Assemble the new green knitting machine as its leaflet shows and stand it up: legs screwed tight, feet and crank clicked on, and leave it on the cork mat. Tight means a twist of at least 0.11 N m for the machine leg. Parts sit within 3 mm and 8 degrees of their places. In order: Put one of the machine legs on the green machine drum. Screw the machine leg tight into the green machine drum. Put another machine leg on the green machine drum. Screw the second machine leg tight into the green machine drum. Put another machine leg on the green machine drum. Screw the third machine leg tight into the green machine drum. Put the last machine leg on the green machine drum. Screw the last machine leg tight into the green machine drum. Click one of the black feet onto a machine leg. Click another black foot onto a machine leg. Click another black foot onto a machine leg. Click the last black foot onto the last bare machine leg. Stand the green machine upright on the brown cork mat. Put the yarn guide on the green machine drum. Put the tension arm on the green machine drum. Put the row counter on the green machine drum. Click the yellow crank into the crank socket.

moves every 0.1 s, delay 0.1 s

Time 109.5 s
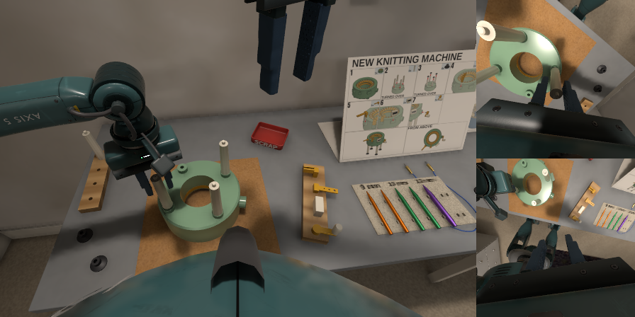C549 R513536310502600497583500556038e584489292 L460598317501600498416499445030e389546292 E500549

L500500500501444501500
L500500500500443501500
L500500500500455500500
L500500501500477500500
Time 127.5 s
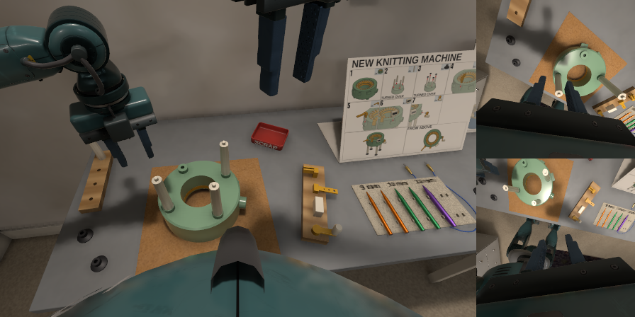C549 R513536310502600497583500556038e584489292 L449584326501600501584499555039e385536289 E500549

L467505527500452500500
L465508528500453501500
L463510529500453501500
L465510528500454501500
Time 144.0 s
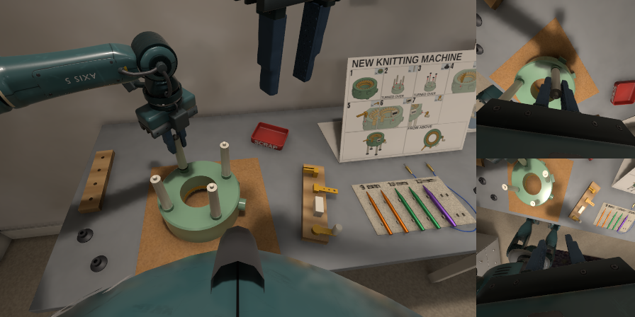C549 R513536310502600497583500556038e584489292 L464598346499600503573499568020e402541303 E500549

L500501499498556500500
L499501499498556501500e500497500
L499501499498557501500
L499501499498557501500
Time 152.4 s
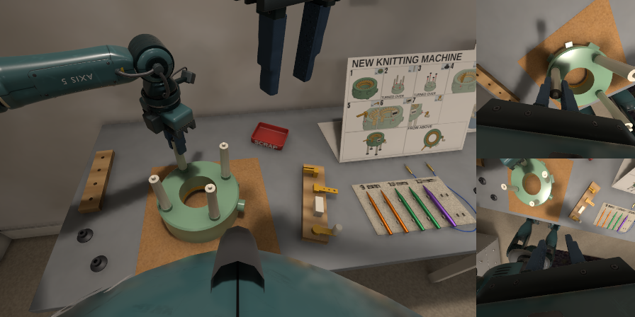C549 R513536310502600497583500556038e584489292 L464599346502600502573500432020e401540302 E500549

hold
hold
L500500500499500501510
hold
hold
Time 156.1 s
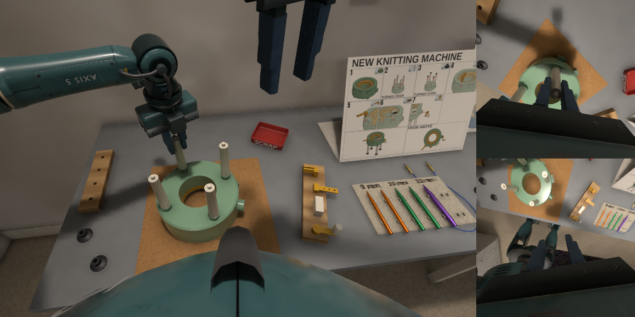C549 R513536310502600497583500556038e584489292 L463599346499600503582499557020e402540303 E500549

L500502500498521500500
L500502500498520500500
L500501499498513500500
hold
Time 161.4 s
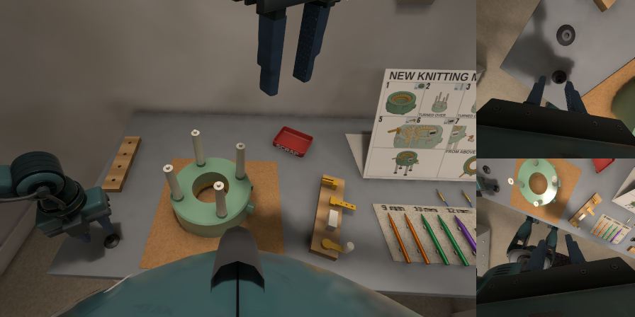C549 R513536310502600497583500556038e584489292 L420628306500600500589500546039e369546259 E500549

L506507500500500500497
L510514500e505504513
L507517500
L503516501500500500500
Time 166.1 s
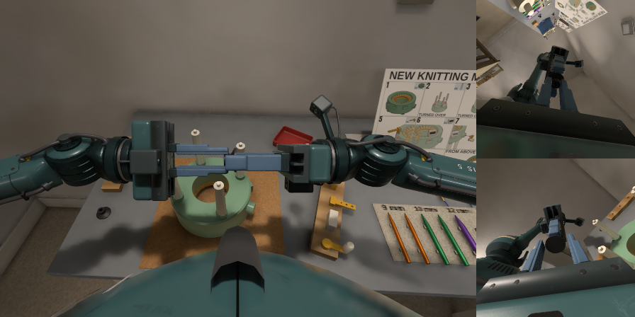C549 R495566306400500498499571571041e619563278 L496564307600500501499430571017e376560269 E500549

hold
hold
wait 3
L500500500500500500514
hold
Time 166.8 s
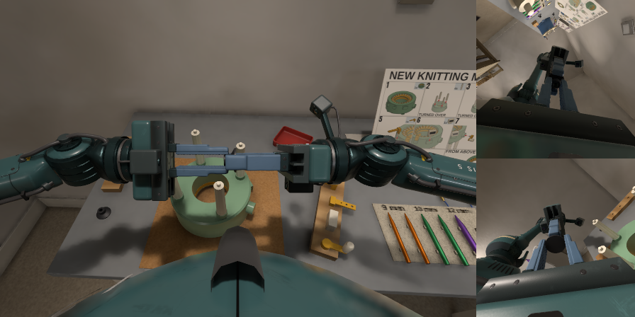C549 R495566306400500498499571571035e619563278 L496564307600500501499430571018e376560269 E500549

hold
hold
L491500500
L475500500
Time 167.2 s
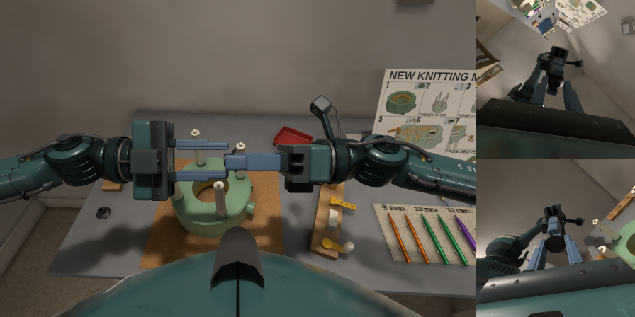C549 R495566306400500498499571571035e619563278 L495564307600500501499430571031e376560269 E500549

R500501504500500495500 L464501504
R501502511501500485500 L465502511
R503503517502500478500e499448521 L468503517
R505504519502500474500e495444520 L467504520
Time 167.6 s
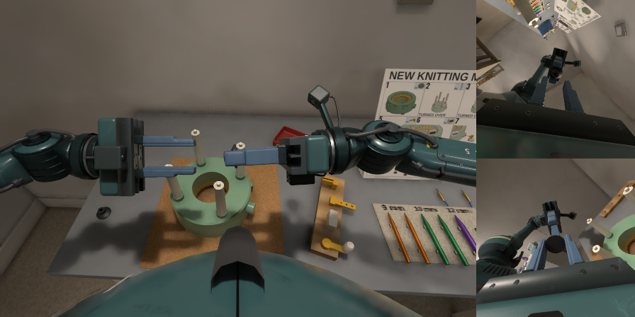C549 R495566309401513499508569572035e619555281 L481564310600500501499430571031e371556260 E500549

R505504520501500471500e488446521 L463504522
R504505520501500468500e482447522 L460504524
R503507517501500467500e473446523 L459505525
R500509512502500466500 L458505526
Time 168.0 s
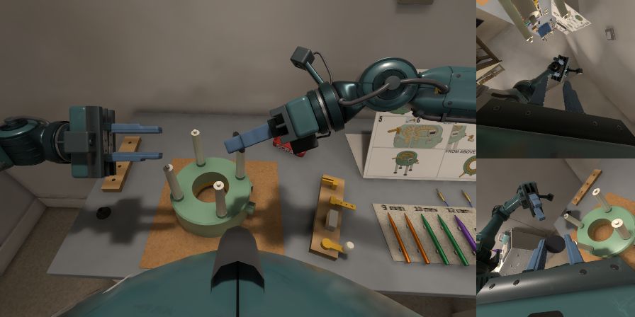C549 R497568317415553498535558573035e615534290 L465566319600500501499430571031e370554257 E500549

R497510507502500466500 L457505526
R494512501502499465500 L457505526e502499507
R491514495501499465500 L457505526
R488515491501499466500 L467504520
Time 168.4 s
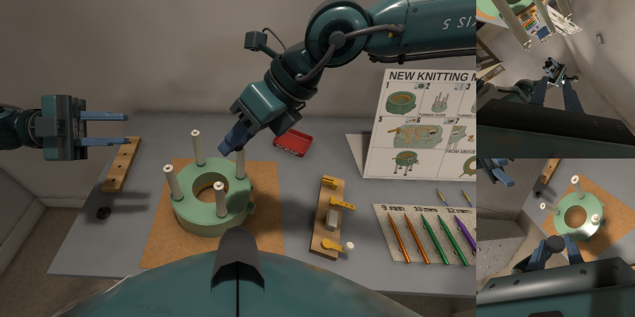C549 R496573319451587499557532575035e597512299 L447568330600500501499430571031e370554259 E500549

R486516489501499467500 L484503509
R488518489501498471500
R493521492500499480500 L501500500
R497518496500499490500
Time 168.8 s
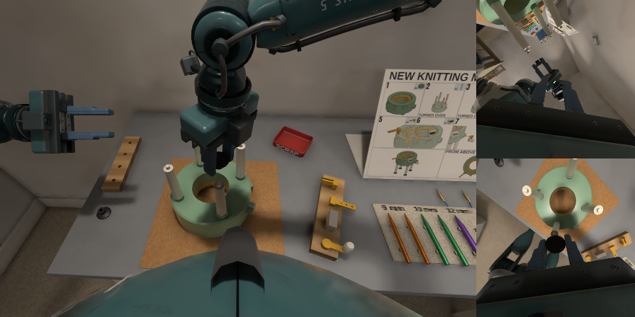C549 R491580315494600501564503577035e567499305 L440569334600500501499430571031e371554261 E500549

hold
R500502499500500499500
hold
hold
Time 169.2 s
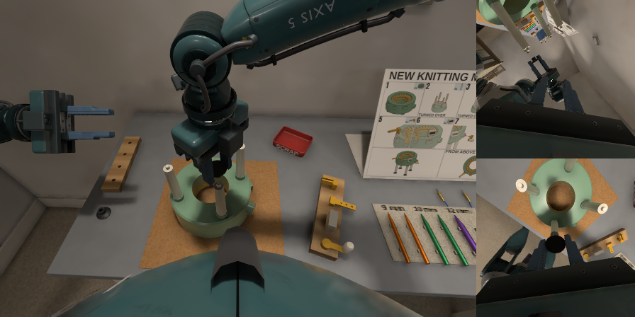C549 R491584315500600500564499577035e559500305 L440569334600500501499430571031e371554261 E500549

R500504499
R500508498
R500511498
R501511498
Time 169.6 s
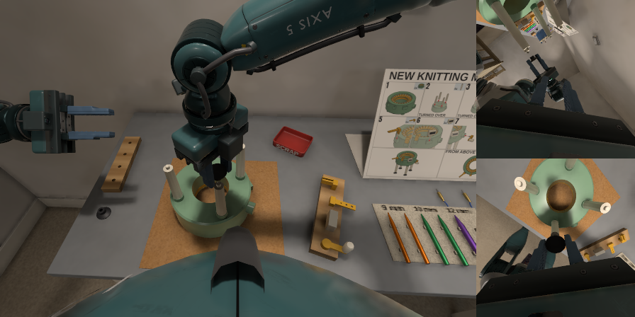C549 R491586314500600500564500577035e559501306 L441569334600500501499430571031e371554261 E500549

R501509498
R500506499
R500505500
R500505500
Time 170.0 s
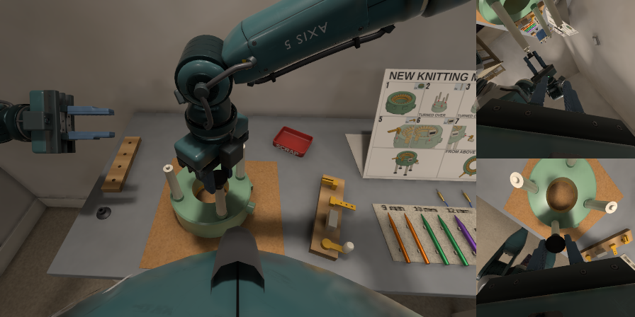C549 R491590313500600500564500577035e558502307 L440569334600500501499430571031e371554261 E500549

R500504500
hold
hold
hold
R500502500
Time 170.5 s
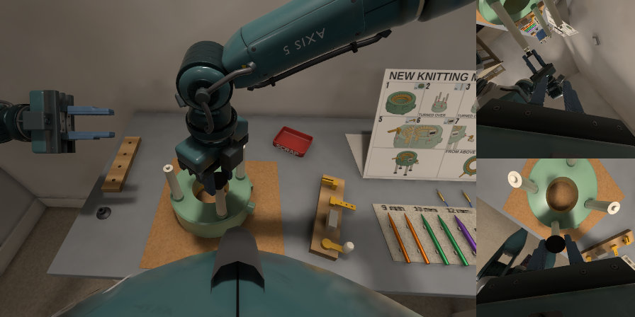C549 R491591313500600500564500577035e558503307 L440569334600500501499430571031e371554261 E500549

R500505500e498500500
R500508500e497500500
R500510500
R500512500
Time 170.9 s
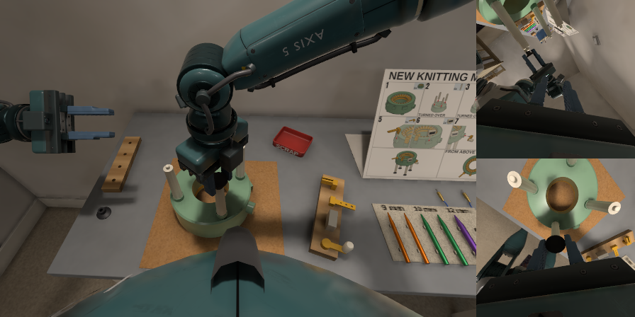C549 R491592314500600501564500577035e557502307 L440569334600500501499429571031e371554262 E500549

R500514500
hold
hold
hold
R500507500 L493516499498500513500
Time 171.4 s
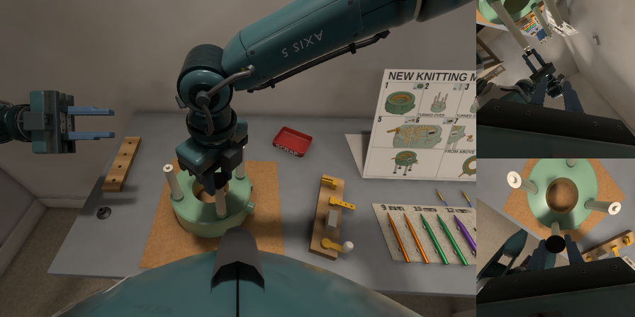C549 R490592314500600501564499577035e557503307 L440569334600500501499429571031e371554262 E500549

R500502500500500500516 L485532496497500527503
R500500500 L481538494496499533500
L481537493496499532500
L480536493496499532500
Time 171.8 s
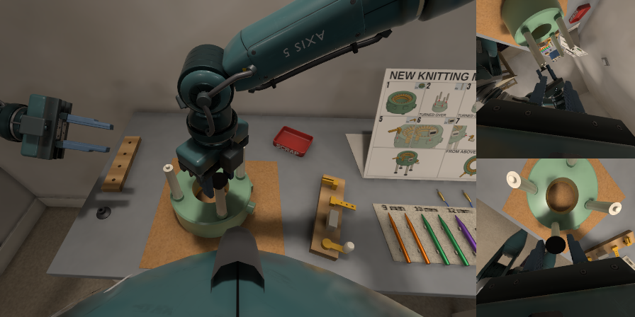C549 R491592314500600501564499577048e557502306 L436579332595530501520436574034e369550259 E500549

L479537493496498533503
L479536493497498533500
L478535493497498533500
L477535493498497533500
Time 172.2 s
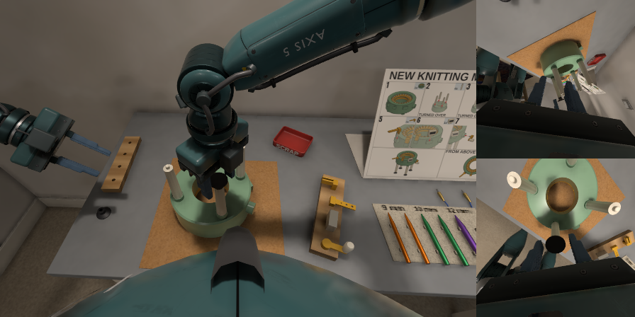C549 R491592314500600501564499577051e557502307 L427595329571570501543455578037e368547257 E500549

R500498500 L477534493498497532503
R500485500 L476535493498497533500
R500470500 L476535494499497532500e504502512
R500460500 L479534495500497528500
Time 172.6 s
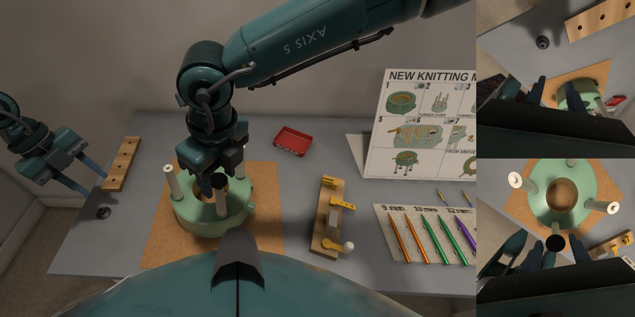C549 R491589314500600501564499577051e558501306 L418610326531595500554482582040e369547259 E500549

R500460499 L485530497500497521500
R500474500 L491530497500499512500
R500491500 L496529498
R500500500 L499518500500500501500
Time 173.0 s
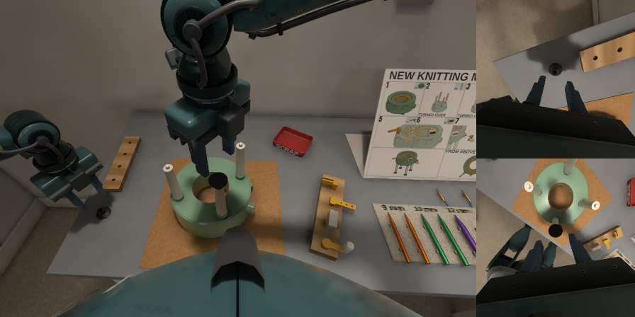C549 R491574314499600501564499577051e561495302 L411623325501600500554500584040e371550264 E500549

L500506500
hold
hold
L500509500500500500496
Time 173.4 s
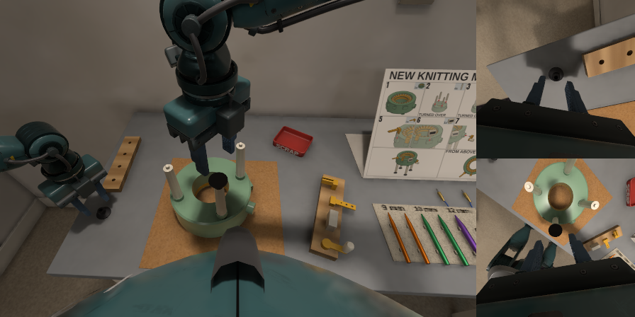C549 R491574314500600501564499577051e561495302 L411628324500600500554500584040e372551265 E500549

L499517501
L499519501
L500514501
L500508499
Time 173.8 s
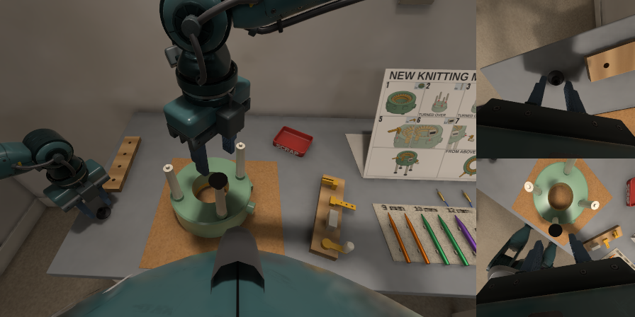C549 R491574314500600501564499577051e561495302 L411633325500600500554501584036e372553266 E500549

hold
L500500500
L500500500500500500474
hold
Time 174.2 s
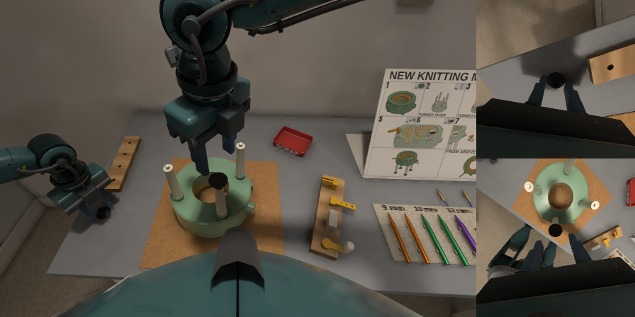C549 R491574314500600501564499577051e561495302 L411635325500600500554500584036e373554266 E500549

hold
hold
hold
hold
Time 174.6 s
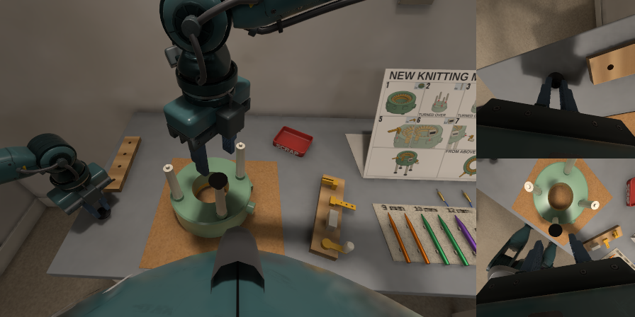C549 R491574314500600501564499577051e561495302 L411635325500600500554500584017e373554266 E500549

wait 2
R500495507500501513500 L501483501
R500490514500501526500 L505467502500500498500
R501487517499501532500 L518458504500501490500
R500487516499501532500e558528496 L530460505500503480500
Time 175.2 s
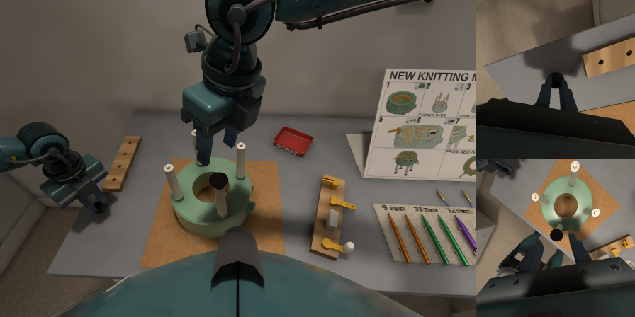C549 R491571317476597501563515576051e572498303 L412626325502600500554499584017e372552265 E500549

R500486517499501532500e554533493 L536459506501503474500
R500485516499501532503 L540458507501503473500
R502484516499501532500 L542456507501503472500
R502483516498501532500 L542456508501503472500
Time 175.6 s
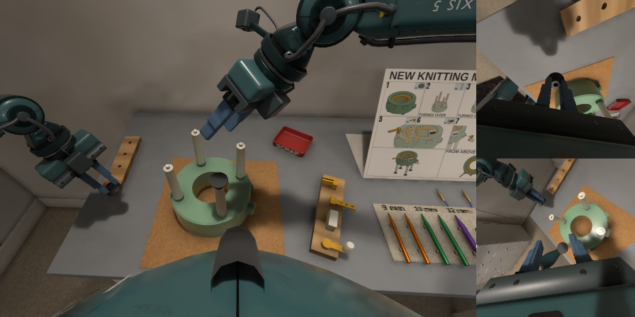C549 R490565324435576500551543575054e595512301 L428608328537593501554478581017e370548263 E500549

R503483517498501531500 L540456508502502473500
R503482519498500532500 L540455507502502473500e502499505
R503481519498500532500 L539454507502502472500
R502481518498500531500 L539453508502502472500
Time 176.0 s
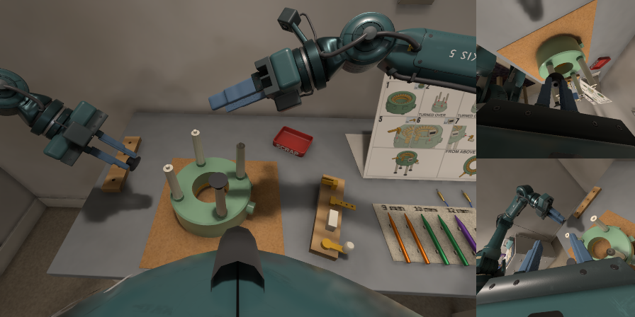C549 R492558331408539499526564573054e607535297 L445589331570571501544456578017e371548264 E500549

R498484514498500529500 L542451508503502473500
R493488509499500525500 L543449508503502473500
R485492505499500515500 L542451507503501472500
R479496502 L537457507503500472500
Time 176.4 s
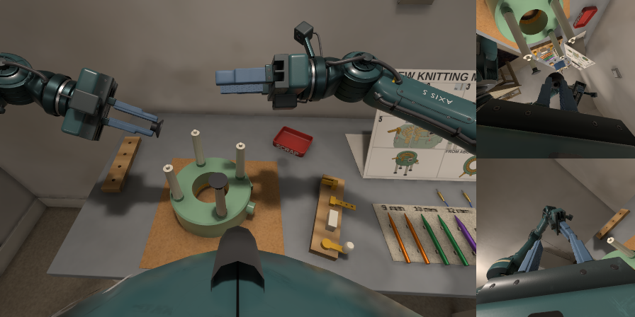C549 R490552337400502499501571571054e607558294 L462568334592538501525438575017e373551268 E500549

R484498499500500501500 L536461507504500473500e512518514
R493500499 L534464507504500475500
L522477504502500484500
L508492501
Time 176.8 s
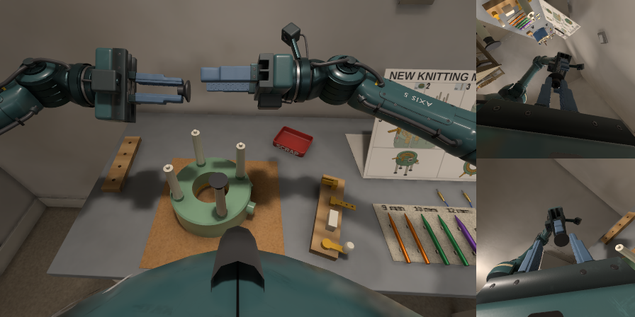C549 R485552337400500499500571571054e602561297 L477552337600503501501429571017e378559275 E500549

hold
L500501500500500500500
R499501500500500500493
R491505498 L500500500
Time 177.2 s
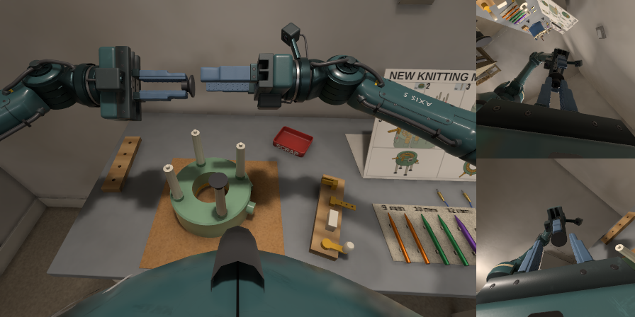C549 R485552337400500499500571571053e602561297 L477551337600500501499429571017e379560275 E500549

R482510497
R479508497
R481503499
R489500500
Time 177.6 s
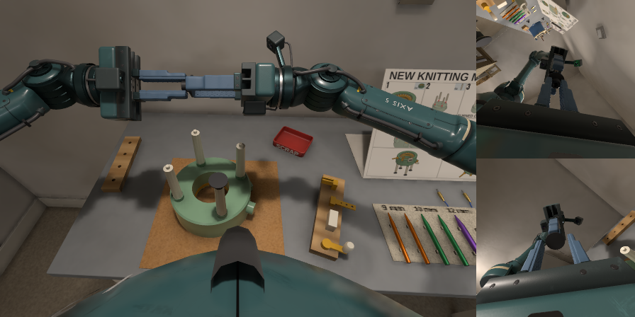C549 R478554336400500499500571571047e598562299 L477551337600500501499429571017e379560275 E500549

hold
R500500500
R500500500500500500479
hold
hold
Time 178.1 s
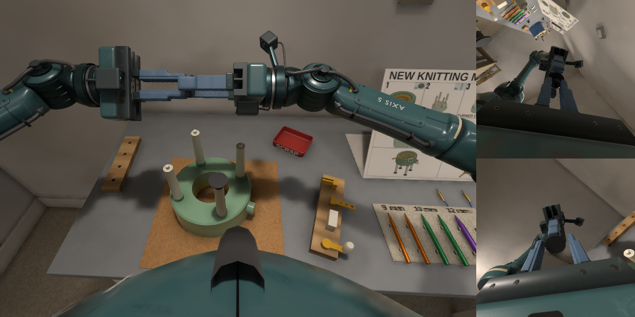C549 R476554336400500499500571571047e596562300 L477551337600500501499429571017e379560275 E500549

hold
hold
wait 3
L500500500500500500514
hold
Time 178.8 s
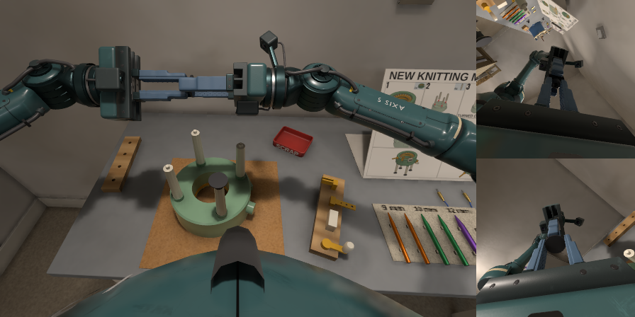C549 R476554336400500499500571571035e596562300 L477551337600500501499429571017e379560275 E500549

hold
hold
L491500500
L475500500
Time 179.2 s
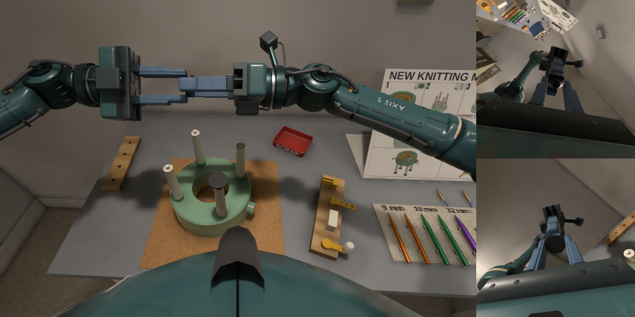C549 R476554336400500499500571571035e596562300 L477551337600500501499429571031e379560275 E500549

R498505501500499493500 L461501499
R495514505501499480500 L456503498
R494519510502500470500 L456504496
R496521511502500466500 L455504496
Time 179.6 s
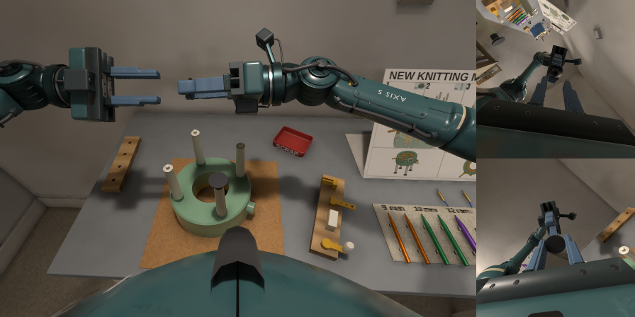C549 R475557337401512498507570571035e596554303 L464552336600500501499429571031e375558269 E500549

R498522511502500465500e472426513 L456504496e490489483
R499522511502500465500e462434510 L456504496
R499521511502499465500e454443507 L465503497
R499520511502499466500 L483501498
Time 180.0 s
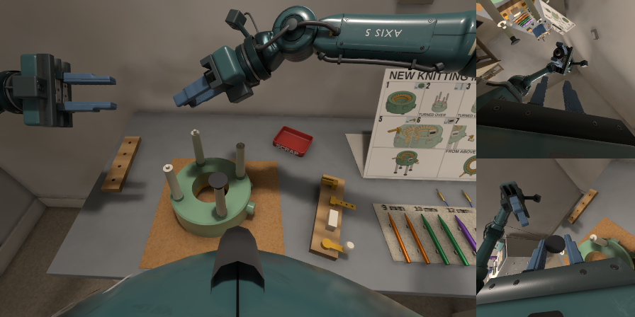C549 R474566342419558499539556573035e585525309 L445554334600500502499429571031e371554261 E500549

R500519511502499466500
R501518511501499466500
R501518511501499466500 L500500500
R501520511501498466500
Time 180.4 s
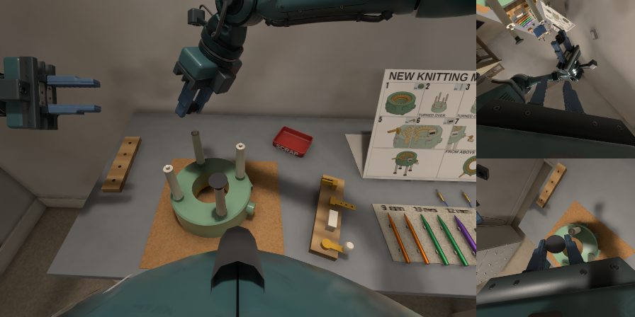C549 R474575346456590499559529575035e562510310 L440554334600500501499429571031e370554260 E500549

R501521509501498471500
R501523505500499480500
R501518502500499489500
R501509500
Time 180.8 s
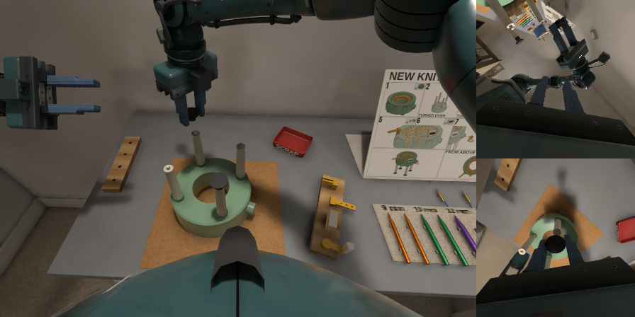C549 R475583350496600500564503577035e538512308 L440554334600500501499429571031e370554260 E500549

hold
hold
hold
R499503500
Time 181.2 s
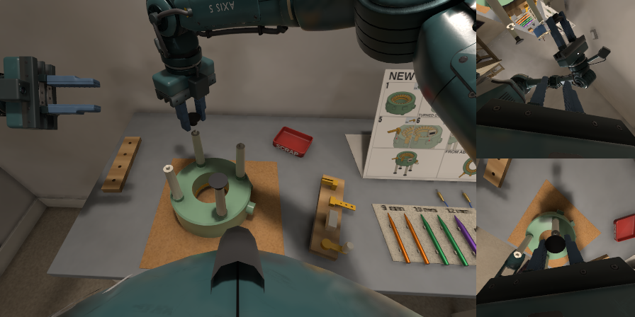C549 R475585350500600500563500577035e535514308 L440554334600500501500429571031e370554260 E500549

R499507501
R500509501
R500508501
R500506500e501506502
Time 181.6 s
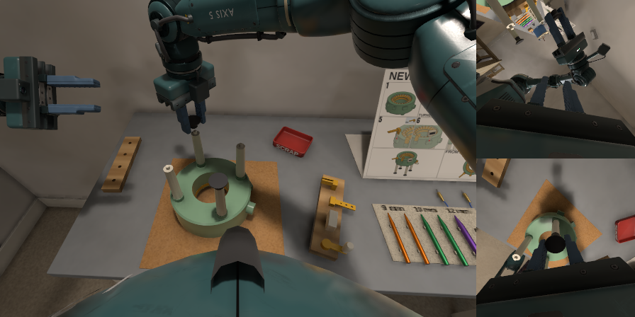C549 R475588350500600499563501577035e535515308 L440554334600500501499429571031e370554260 E500549

R500505500e501507503
R500505500e502505502
R500505500e500503501
Re500501500
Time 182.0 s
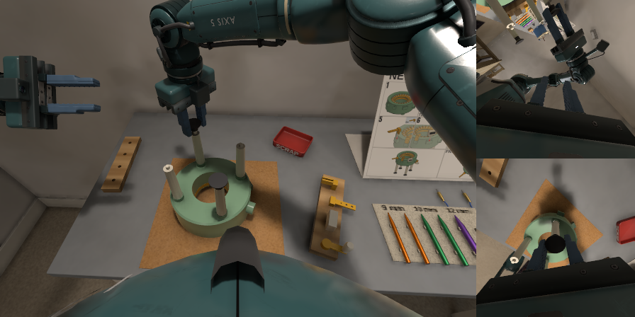C549 R475590350500600500563501577035e535518309 L440554334600500501500429571031e370554260 E500549

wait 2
R500501500
R500502500
R500504500
R500507500
R500510500
R500513500
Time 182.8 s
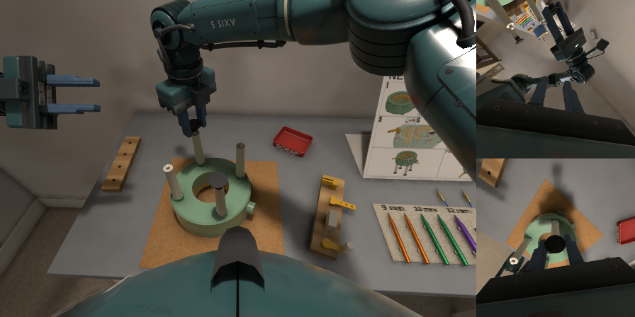C549 R475590351499600500563500577035e535518310 L440554334600500501500429571031e370554260 E500549

R500516500
R501518499
L500501502
R503516497499500498500
